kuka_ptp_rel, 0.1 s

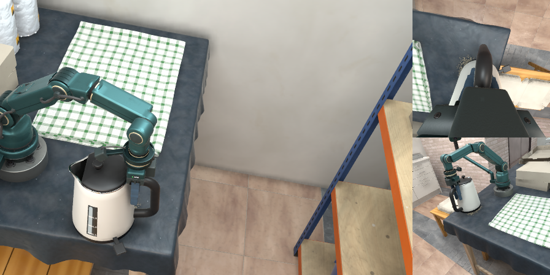R joints 14 41 59 0 80 -18, 339 -125 119, 0 0 -100, 7 -100 0, 24. Camera 432 -813 1129, 4 67 -74, 98 10 15

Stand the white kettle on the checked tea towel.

PTP_REL {A1 0.07, A2 -0.26, A3 -0.63, A4 0.00, A5 0.88, A6 -0.07}
GRIP(0.0)
